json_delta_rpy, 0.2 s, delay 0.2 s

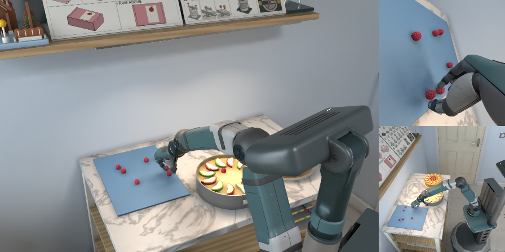R 652 -163 40, 6 -33 -94, 99 15 1, 16, tips 15 25 125, 15 68 126, 7 43 74. Base. Camera -200 635 894, 59 -63 -50, -72 -69 1

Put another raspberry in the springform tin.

{"arm": {"position": {"x": -0.3, "y": -0.2, "z": -2.7}}}
